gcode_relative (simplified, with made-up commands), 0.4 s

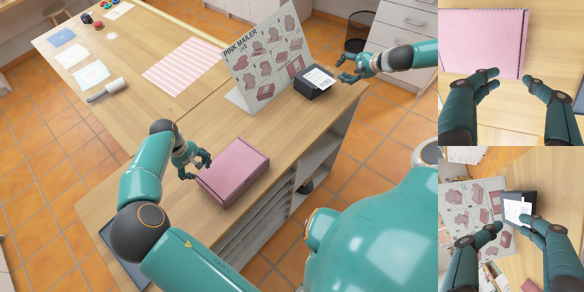R 455 -536 997, 75 -13 -65, -64 10 -76, 26, tips 0 -22 146, 12 21 146, -12 21 146. L 553 102 977, -7 -14 -99, -1 99 -14, 38, tips 0 28 146, 12 -27 147, -12 -27 147. Base. Camera 126 224 1697, 51 -26 -82, -66 -73 -18

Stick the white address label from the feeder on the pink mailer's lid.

T1 G91 G1 X-4.6 Y6.7 Z-31.2 A-1.5 B-7.8 C0.9 S26.9
T2 G91 G1 X0.0 Y0.0 Z0.0 A0.0 B0.0 C0.0 S38.7
